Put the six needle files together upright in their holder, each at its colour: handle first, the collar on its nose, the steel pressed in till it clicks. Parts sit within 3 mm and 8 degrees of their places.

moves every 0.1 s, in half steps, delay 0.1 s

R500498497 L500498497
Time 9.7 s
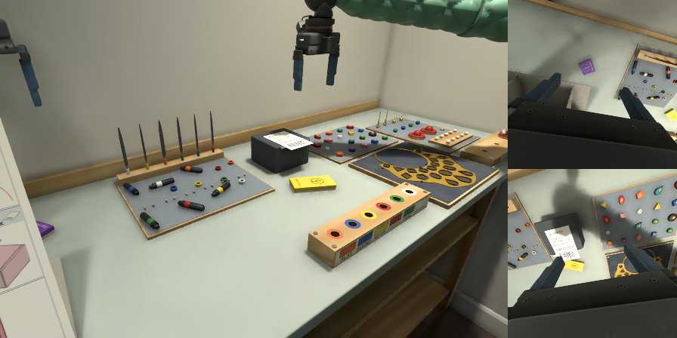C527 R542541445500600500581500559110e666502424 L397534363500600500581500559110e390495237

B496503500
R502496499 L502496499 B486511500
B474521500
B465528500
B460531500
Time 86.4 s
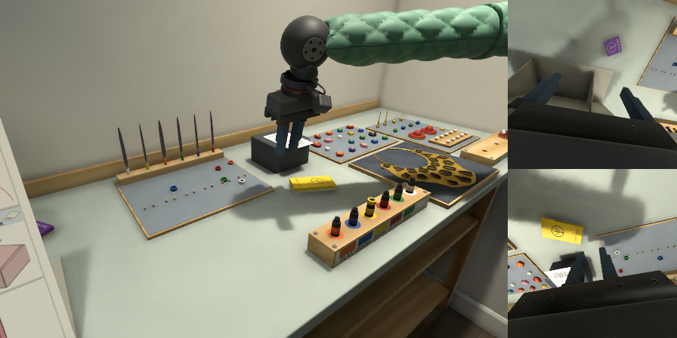C527 R517565395490599514419500441026e649503397 L396534331500600500581500559110e389494206

R428508571
R431510572
R432516570
R432524570e414518503
R439534563e421520500
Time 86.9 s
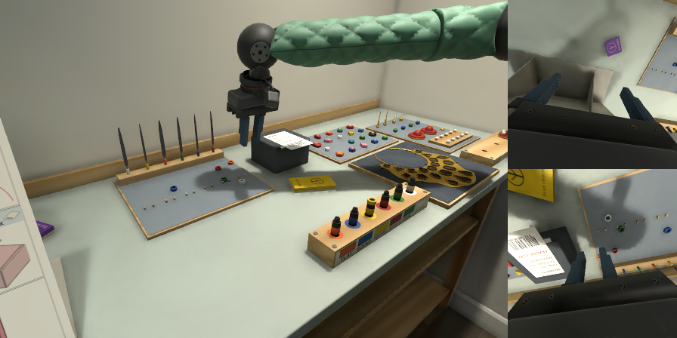C527 R497568415490599514419500441026e629505399 L396534331500600500581500559110e388494205

R452542549e432526497
R470544534
R486538518
R496528505
R501512502
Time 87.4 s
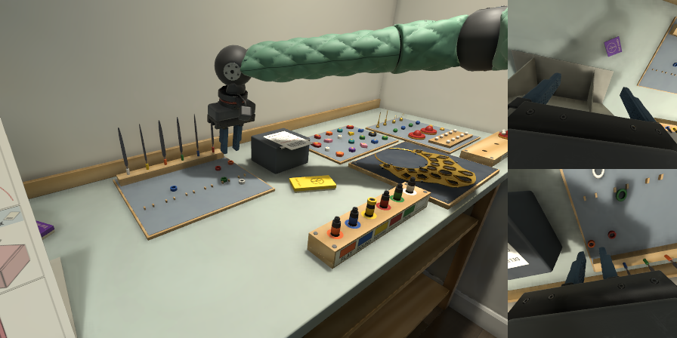C527 R486579427490599514419500441026e616510399 L395534331500600500581500559110e388494205

R503500500
hold
hold
R504510499
R504522499
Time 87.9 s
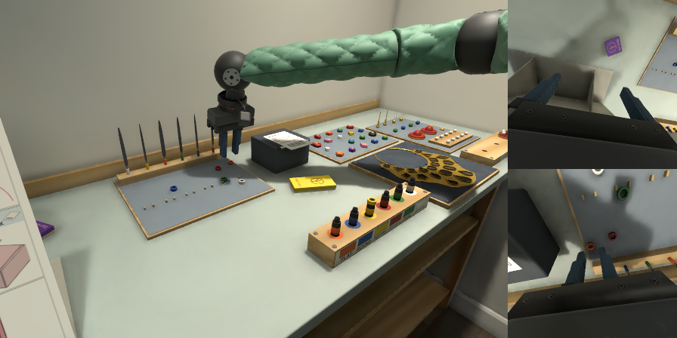C527 R485581427490598514419500441026e616510399 L395534331500600500581500559110e388494205

R504526499
R504518499
R504510499
R503504500
R502500499
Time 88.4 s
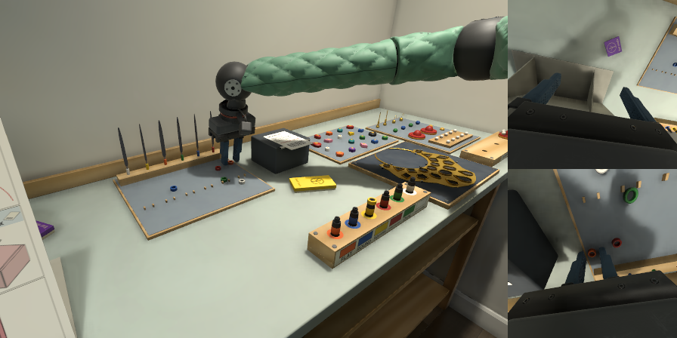C527 R486587427490598514419500441026e616513398 L396534331500600500581500559110e388494205

hold
R502498499500500500484
hold
hold
hold
R504494499
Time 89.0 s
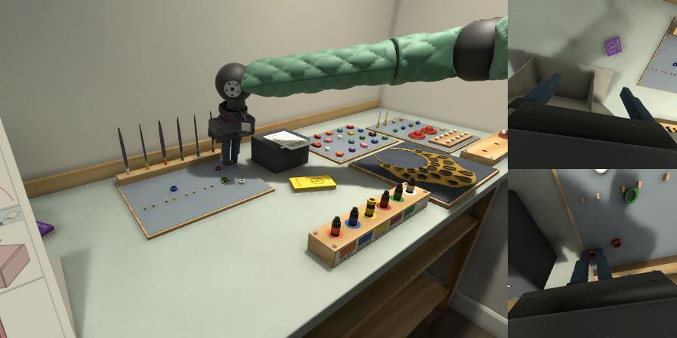C527 R485587427490598514419500441015e615514398 L396534331500600500581500559110e388494205

R512482489500500500494
R519470474
R534464451500500500504e521486502
R548464429e536486502
R557466415e547488501
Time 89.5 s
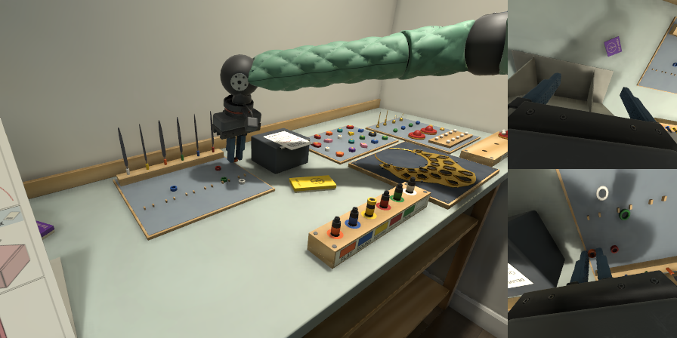C527 R491581420490598515419501442015e620511399 L396534331500600500581500559110e389494205

R557470408
R557474408
R557476408
R557478405
R557478405e532494497
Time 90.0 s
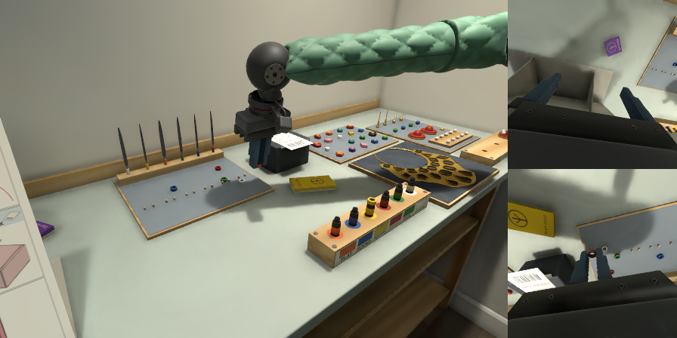C527 R505574395490598515419500442015e635508398 L396534331500600500581500559110e388494205

R559480407e532492497
R559482404e531500495
R558484402e527502496
R556486406e522502497
R557490405e519508496
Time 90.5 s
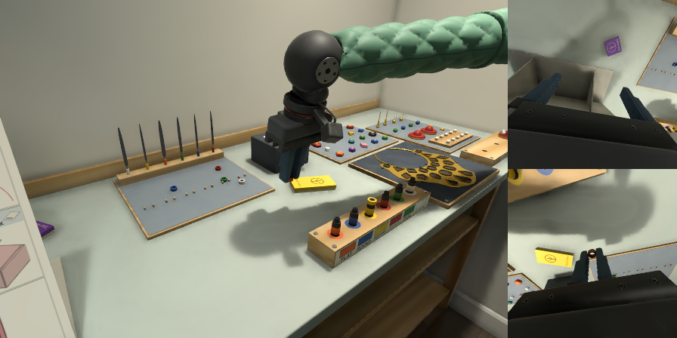C527 R520570370490598515419500442015e646505397 L396534331500600500581500559110e388494205

R556490406e515506497
R551494412e509504499
R544500424
R532504445
R523510464
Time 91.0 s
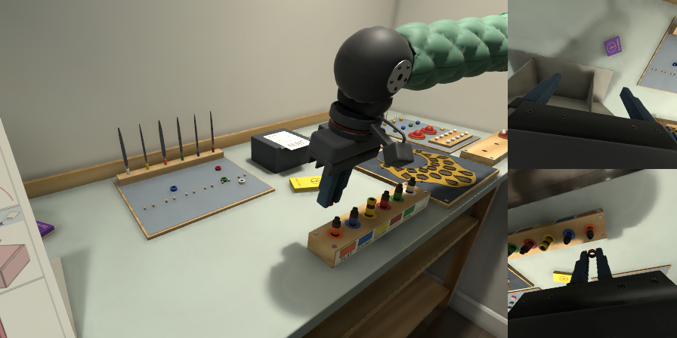C527 R533569348490598515419500441015e651506396 L396534331500600500581500559110e389494206

R512506482
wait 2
R502498499
hold
R503500498
R503504498498500501500
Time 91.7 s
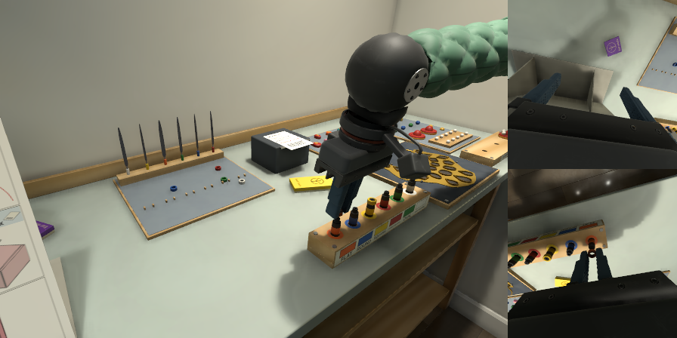C527 R535570345490598514419500441015e651508396 L396534331500600500581500559110e389494206

R502506499
R502506499
R502506499
R502506499
R502506499
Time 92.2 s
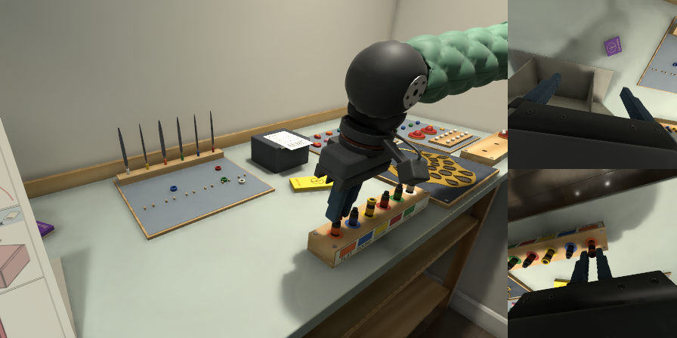C527 R535573345490599514419500442015e652509395 L396534331500600500581500559110e389494206

R502506499
hold
hold
hold
R502498499500500500511
hold
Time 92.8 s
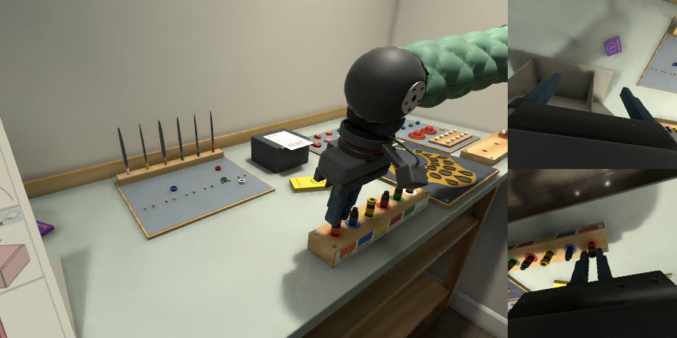C527 R535574345490599514419500441015e652510395 L396534331500600500581500559110e389494206

hold
hold
R500488500
R493476505
R473472517
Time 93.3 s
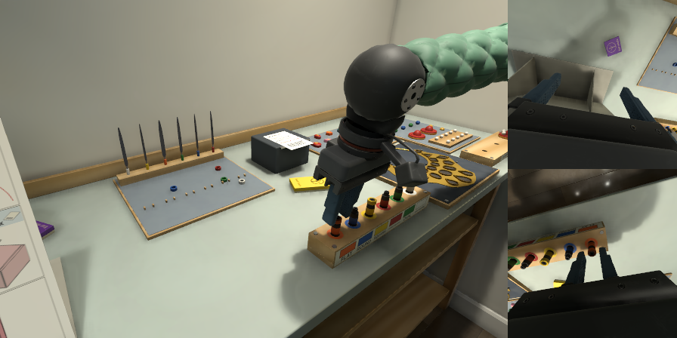C527 R535573345490599514419500441026e652509395 L396534331500600500581500559110e389494206

R444480532
R422490546e435496512
R411498554e428494512
R411500554
R411502554
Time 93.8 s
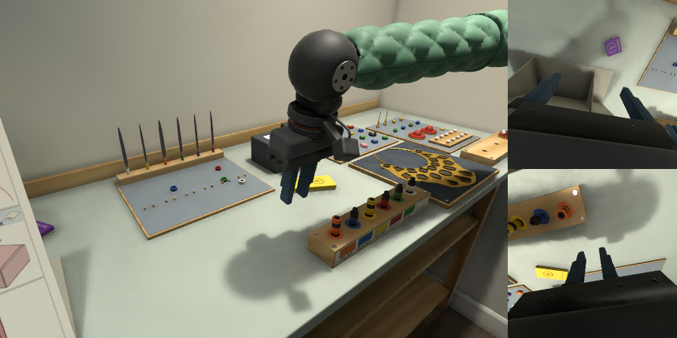C527 R517570356490599513419500442026e639507398 L395534332500600500581500559110e389494206

R411504554
R412506553
R411508554
R412510553
R411512554e420508495
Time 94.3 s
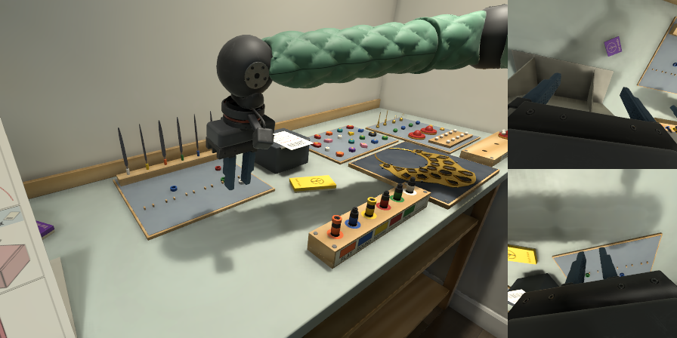C527 R491572371490599513419500441026e620508399 L396534331500600500581500559110e389494206

R413512554
R413512554
R414516552
R418516551
R427516545
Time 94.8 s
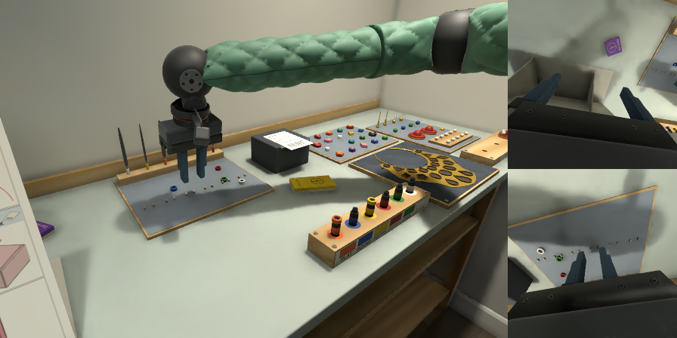C527 R467576385490599513419500441026e600510397 L395534331500600500581500559110e388494206

R444516535e437514484
R463518524e454514486
R480512514e469510490
R495506506e478510493
R501498502e487510495
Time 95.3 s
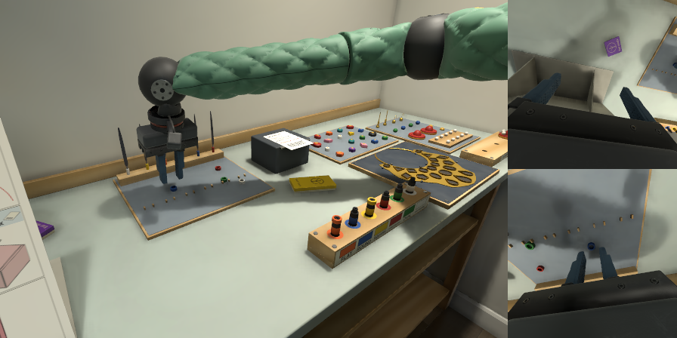C527 R455581392490599513419500441026e587512394 L396534331500600500581500559110e388494206

R503496500501500502500
hold
hold
R503498498
R503500498
R504510499
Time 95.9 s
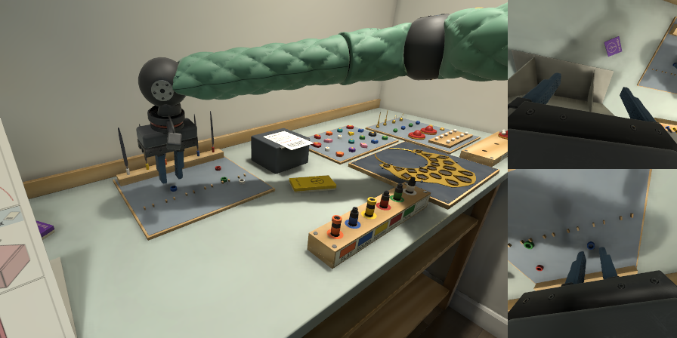C527 R455581393489598514419500441026e587512394 L395534331500600500581500559110e388494205

R504522499
R503524500
R502518499
R502510499
R503504500
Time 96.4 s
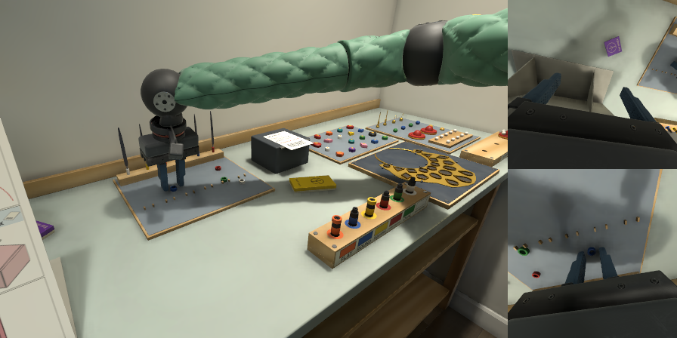C527 R455586393490598514419500441026e587515394 L396534331500600500581500559110e388494206

hold
hold
R503496498502500499484
hold
R502496499
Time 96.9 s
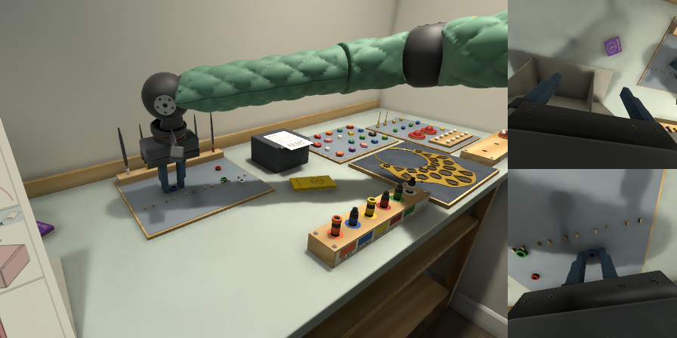C527 R456587393490598514419500441026e587515394 L396534331500600500581500559110e389494205

hold
hold
hold
R504494499498500501494
R514482495
R528468487500500500504
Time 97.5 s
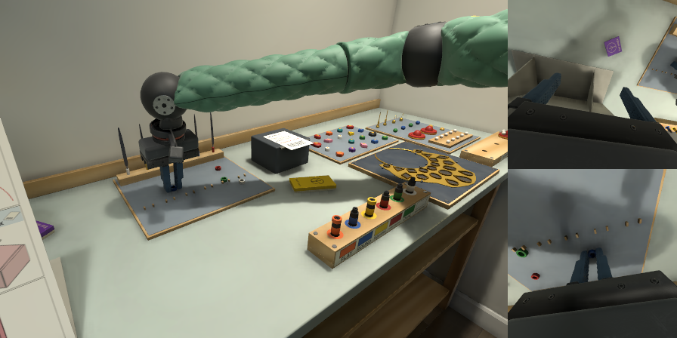C527 R456587393490598514419500441015e587515394 L396534331500600500581500559110e389494206

R553462474
R579466463e556488514
R596472459e572488515
R601474455
R604476453
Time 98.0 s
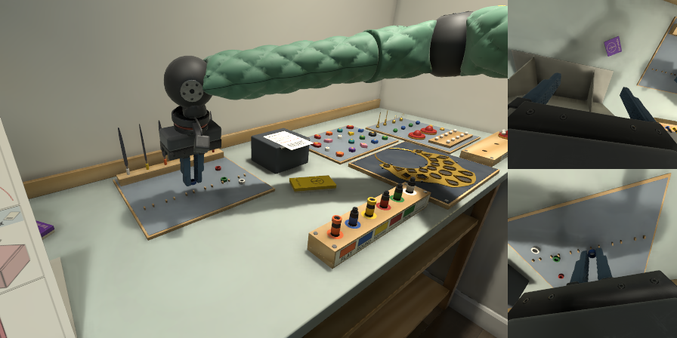C527 R471579385489598515419500441015e602511397 L396534331500600500581500559110e389494205

R600476454
R601478452
R604480453e577490501
R602482454
R604482453
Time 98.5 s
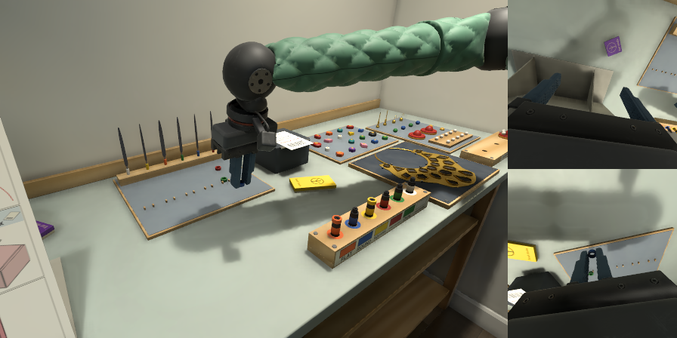C527 R498573373489598515419500441015e625508399 L396534331500600500581500559110e388494205

R603486451
R606486452
R604488453
R602490454
R593494455e576498483
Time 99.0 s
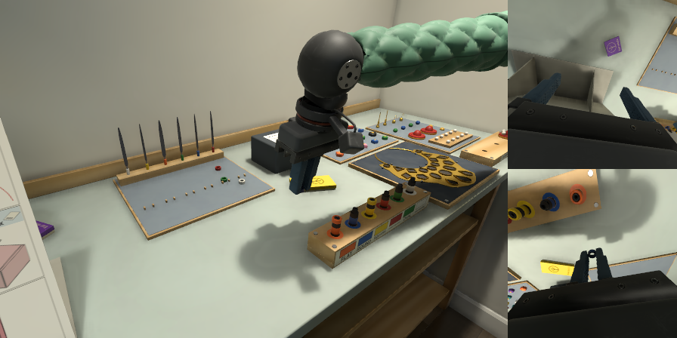C527 R525570361489598515419500441015e649507396 L396534331500600500581500559110e388494206

R581498462e564494484
R561504471
R540508481
R520504490
hold
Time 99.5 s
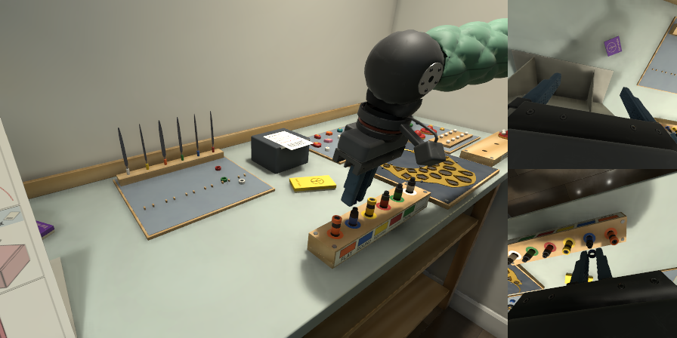C527 R544570352490598514419500441015e665506392 L396534331500600500581500559110e389495206

hold
hold
R500502497
R502504496
R502506496
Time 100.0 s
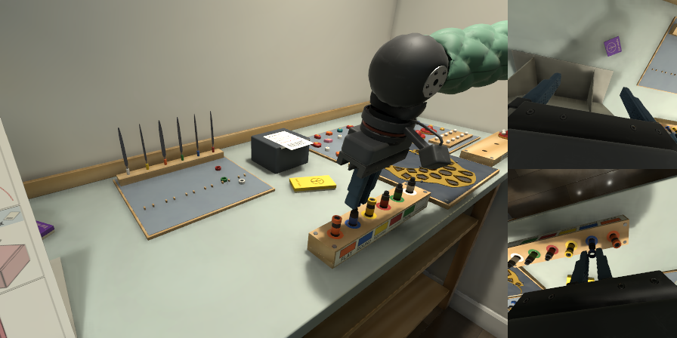C527 R545571351490599514419500441015e666506392 L396534331500600500581500559110e389495206

R500506497
R502506499
R502506499
R502506499
R502504499
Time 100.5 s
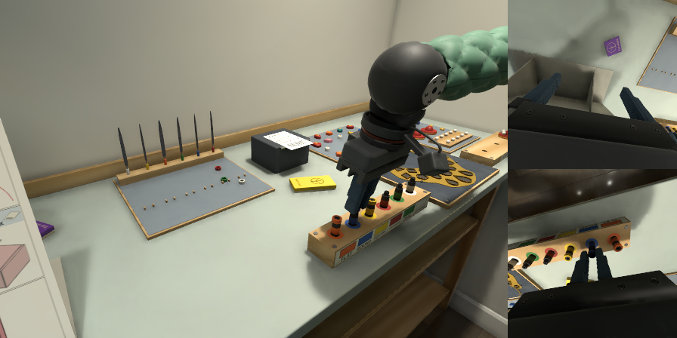C527 R545573351490599514419500441015e666507392 L396534331500600500581500559110e389495206

R502502499
hold
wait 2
R502498499501500502511
hold
R502498499500500500500
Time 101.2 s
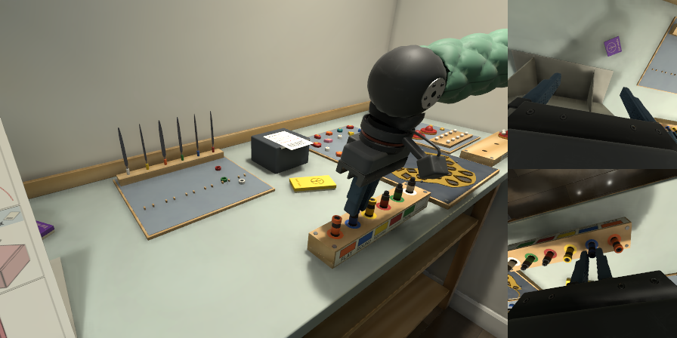C527 R545574351490598514419500441015e666508392 L396534331500600500581500559110e389495206

hold
hold
hold
R500490500500504500500
R497476502500510500500
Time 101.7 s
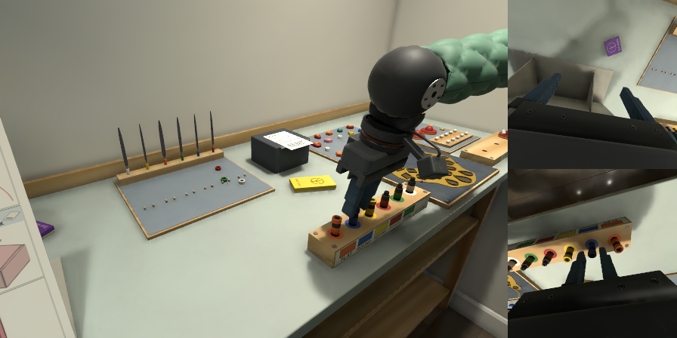C527 R545574351490598514419500442026e666508392 L396534331500600500581500559110e389495206

R484472516500518497500
R468480535500528497500
R450490550500534497500
R441494559503536498500
R436498565503536498500e427496518
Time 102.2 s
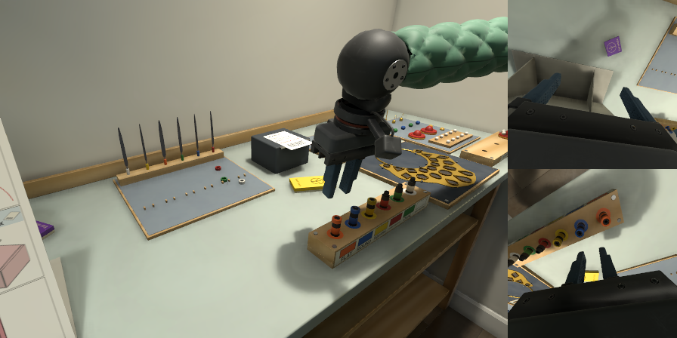C527 R536570360495599516408502462026e659507394 L396534331500600500581500559110e389495206

R436500568503534498500
R431502572504534499500
R431504569504534499500
R432506570506534498500
R432508570506532498500
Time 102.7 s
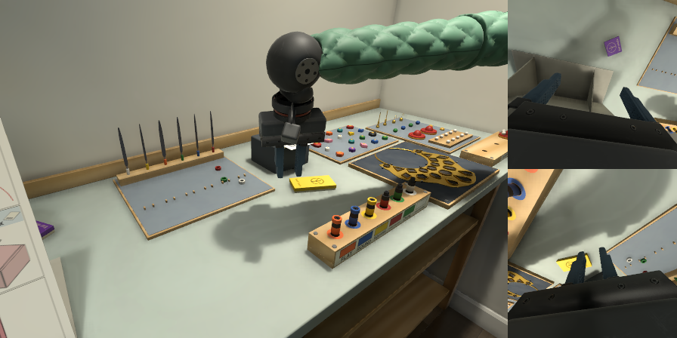C527 R518571379504598519400505494026e640507398 L396534331500600500581500559110e389494206

R431508572507532500500e417508505
R434508569507532500500e421506503
R432508570507534500500e414510500
R434512569508534501500e412514497
R434512569510532500500e412512494
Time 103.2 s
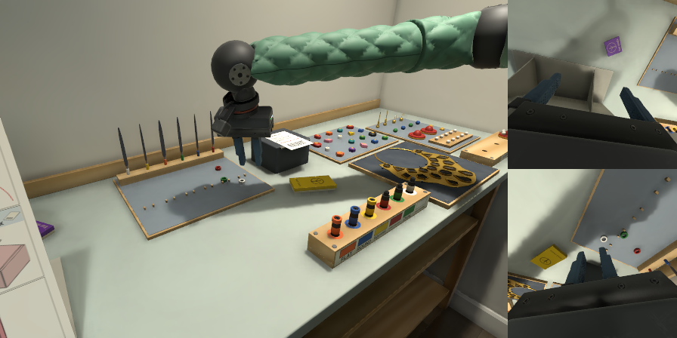C527 R498574399512597522403506525026e620508399 L396534331500600500581500559110e388494205

R438512569510532500500
R444514562510532500500
R449516556511532502500
R458516545511530502500
R474516529508526501500
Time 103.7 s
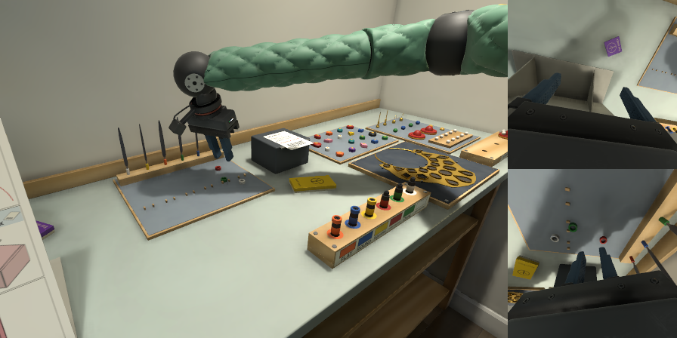C527 R482578416519595526416503554026e600511397 L395534331500600500581500559110e389494205

R487512516507518503500
R497504507504508502500
hold
hold
hold
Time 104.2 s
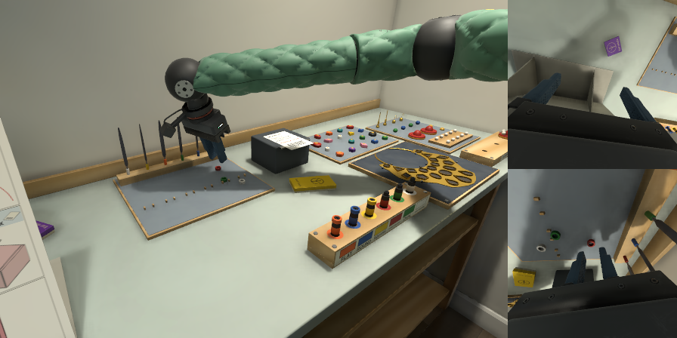C527 R479581419521594527422500563026e594513396 L396534331500600500581500559110e389494205

R503510500
R503522500
R503526500e481514494
R502518499
R502508499
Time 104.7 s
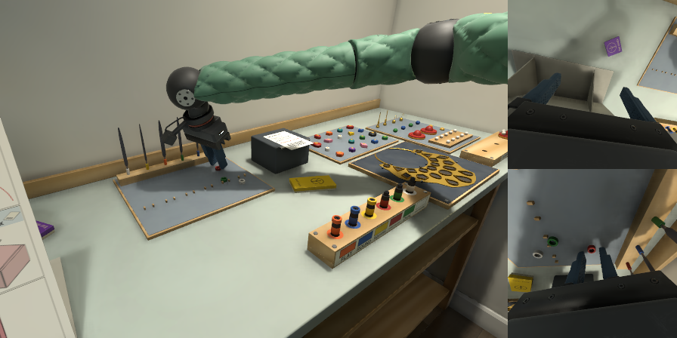C527 R479585419521594527422500563026e593514395 L395534331500600500581500559110e388494205

R503504498
R502500499
R502498499500502500484
hold
R503496500500500500500
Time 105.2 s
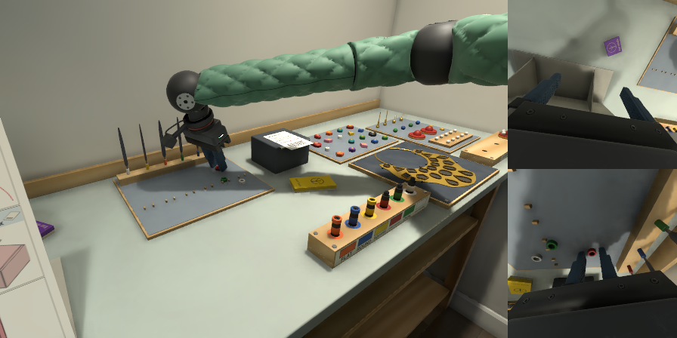C527 R479587419522594527423500563015e593515395 L396534331500600500581500559110e388494205

hold
R503494498
R510484490501506502495
R520472480500514503500
R540466464498524504500
R561468451496530505500
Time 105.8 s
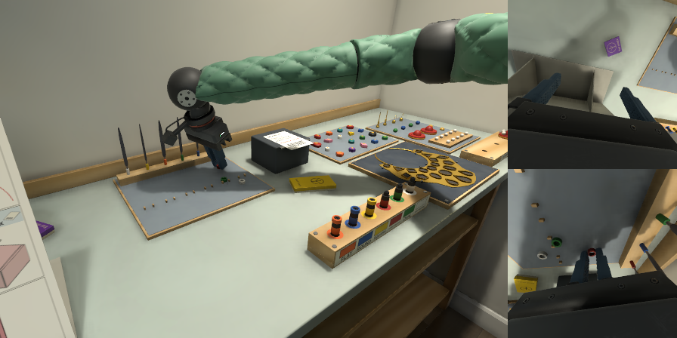C527 R481584417522594526426499567014e595514396 L395534331500600500581500559110e389494205

R574472445496534505500
R584472442495536503500e559506507
R587476443497536502500e561502506
R589476442497536502500
R589478442496534501500e564488504
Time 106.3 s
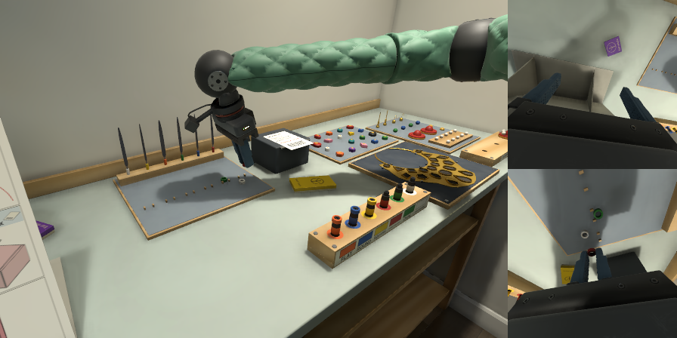C527 R500577403524596517450498586014e613514398 L396534331500600500581500559110e388494205

R593480444497534500500e564470504
R591482445497534500500e569482500
R593484444497534500500
R594484445496534498500
R595486447496534498500
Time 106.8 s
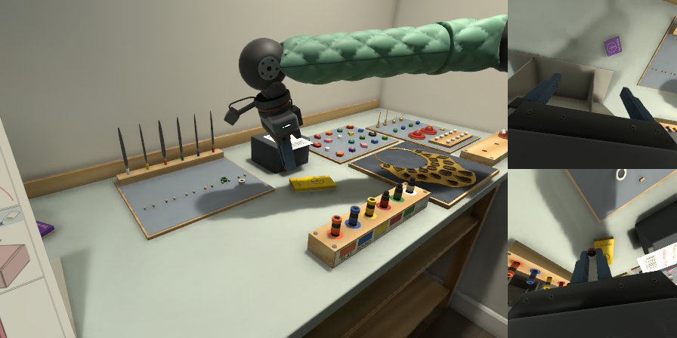C527 R524572388527596507479499598014e634510398 L396534331500600500581500559110e388494205

R595486447498534497500
R594488445498536497500e576500485
R594490445498536497500e576498483
R589494449498536497500e572498481
R581498455498534494500
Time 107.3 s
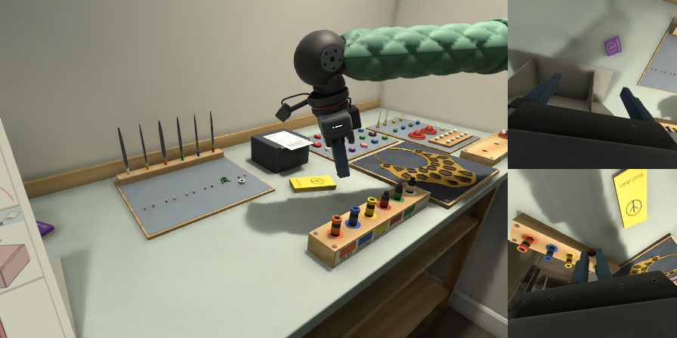C527 R548568374529596497511500599014e657509394 L396534331500600500581500559110e388494206

R568500461498532494500
R550506470498530494500
R534508478498526494500
R517504490499516496500
hold
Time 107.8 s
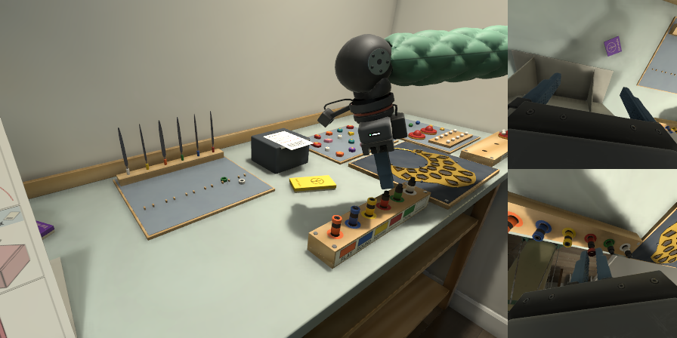C527 R564570364531594487539500592014e671510389 L396534331500600500581500559110e389494206

R500498497
hold
hold
R500500497501500502500
R500504497
R500506497
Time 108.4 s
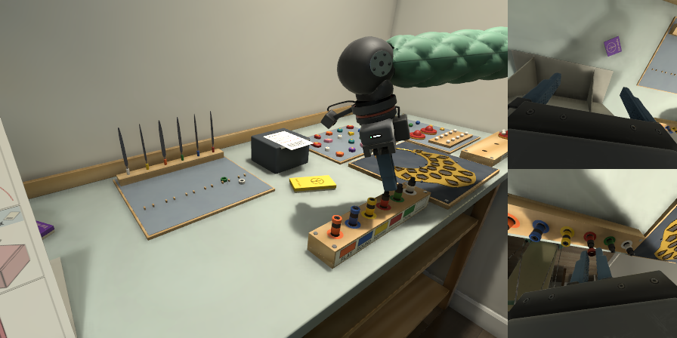C527 R565570364531594486541500591014e672510389 L396534332500600500581500559110e389494206

R499506498
R500506500
R502506499
R502506499
R500506497
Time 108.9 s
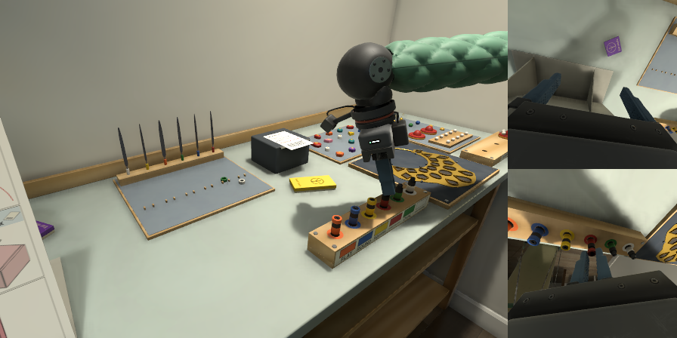C527 R565572364531594486541500591014e672511389 L396534332500600500581500559110e389494206

hold
hold
hold
R502498499500500500511
hold
hold
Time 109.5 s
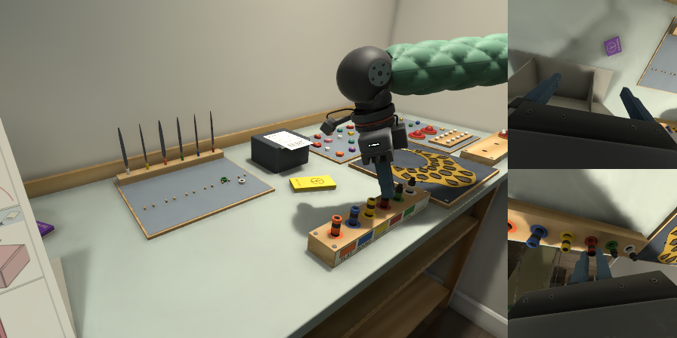C527 R564574364531594486541500591020e672512389 L396534331500600500581500559110e389494206

hold
R499490498501496502500
R494476502500492503500
R475472513500484503500
R445480527501474504500
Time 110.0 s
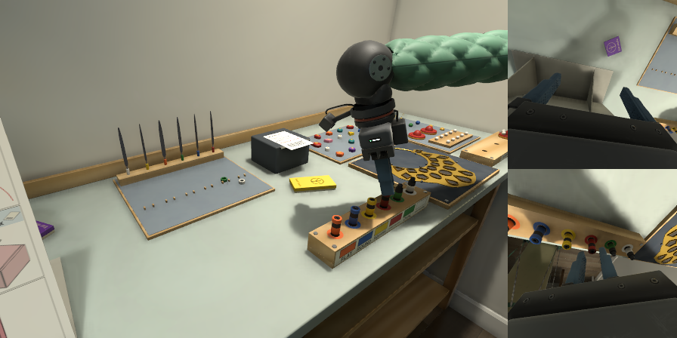C527 R563571365531594487537500593025e672511389 L396534331500600500581500559110e389494206

R421490537501466504500e410498529
R411496541501466502500
R408500543502468503500
R410504542502470503500e402498521
R408506543501470502500e399474520
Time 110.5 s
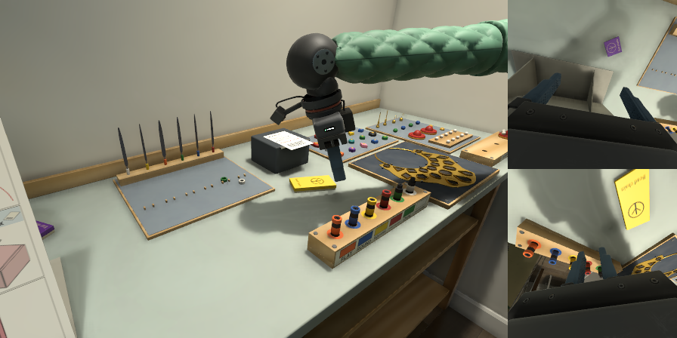C527 R541570375530595497508501600025e652510395 L395534332500600500581500558110e389494206

R408504543501470502500e401472516
R411506544501472502500e407490510
R408510543501470502500e401502506
R409512545503470500500
R409512545503470500500
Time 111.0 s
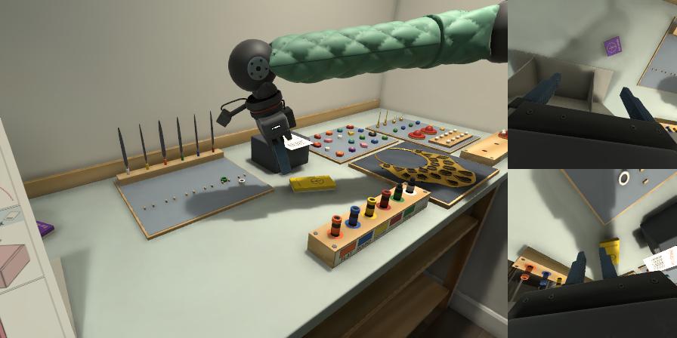C527 R516572387530595505481501598025e627505399 L396534331500600500581500559110e389494206

R409512545503470500500
R413516543503470500500
R420518540502470499500e411504489
R430518536502470499500
R447516528503474498500
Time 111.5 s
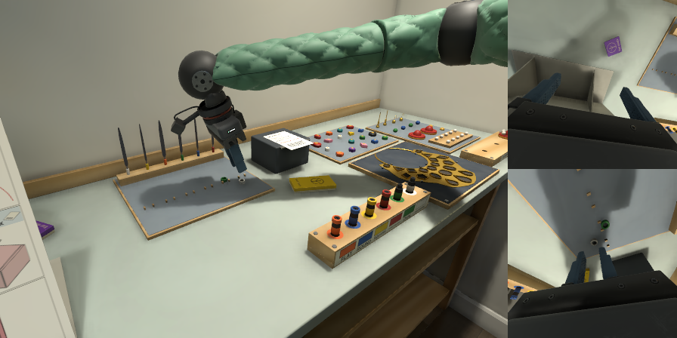C527 R492577399529595514454500589025e604506398 L395534331500600500581500559110e389494205

R463520521503476498500
R482512513502484499500
R495504503500492500500
hold
R504498499501500502500
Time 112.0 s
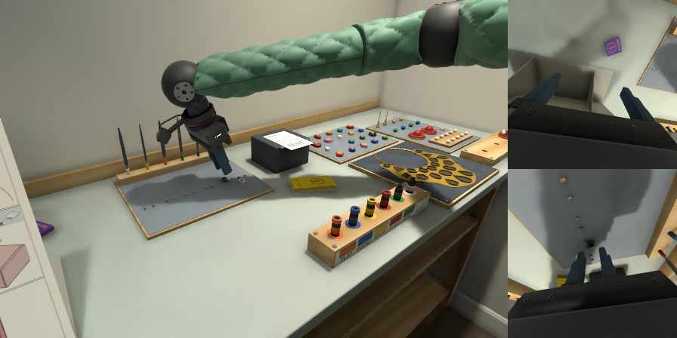C527 R484581403528594520441501581025e594506396 L396534331500600500581500559110e389494206

hold
hold
hold
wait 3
R504510502
R504522502
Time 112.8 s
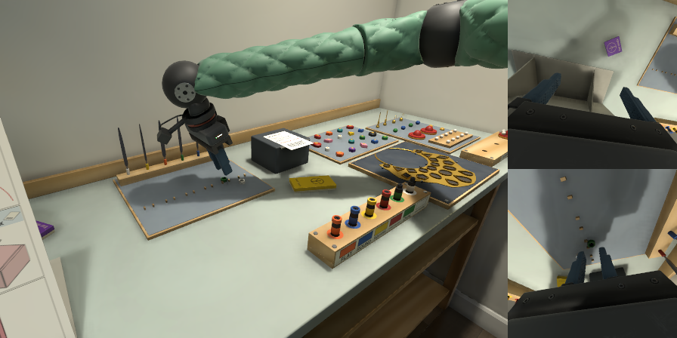C527 R484581403527594520441500581025e595507396 L395534331500600500581500559110e389494205

R504524502
R503516500
R503512498
R503506498
hold
